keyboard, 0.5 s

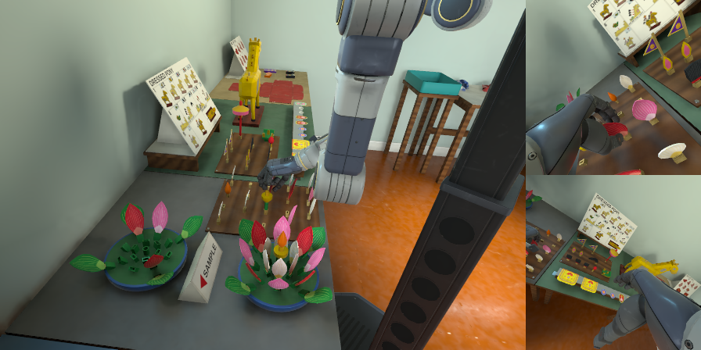R 386 204 1111, 0 100 0, -95 0 33, 96, tips 15 -12 123, 21 106 124, 4 106 125, -13 107 122, -28 104 102. L 54 548 806, -25 97 3, 96 26 -9, 19, tips 15 -30 125, 23 -64 125, 6 -64 125, -10 -41 66, -21 -39 59. Base. Camera 604, 3 53 85, 100 -5 0

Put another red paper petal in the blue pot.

L> a1 f2 s1
